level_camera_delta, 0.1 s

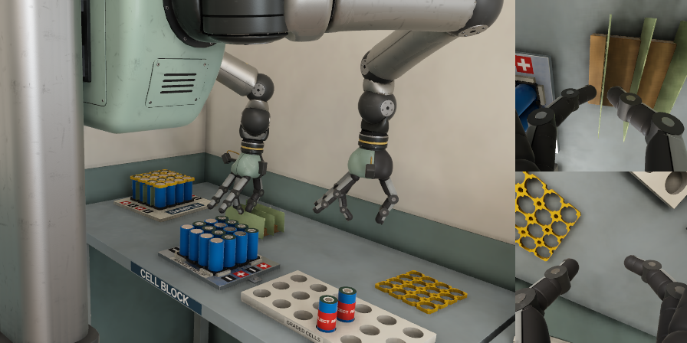R 247 359 1084, -1 100 0, -99 -1 14, 47, tips 0 -33 145, 23 101 131, 0 32 147, -23 100 132. L -11 439 1336, -7 99 -7, 70 10 71, 10, tips 0 16 145, 23 -100 132, 0 -12 147, -23 -103 129. Base. Camera 511, 1 25 97, 100 -5 0

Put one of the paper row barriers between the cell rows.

R500500500500500500500t500500500i500502498m500500500r500504497 L501505500500499499492t500496500i500497497m500505500r500499500
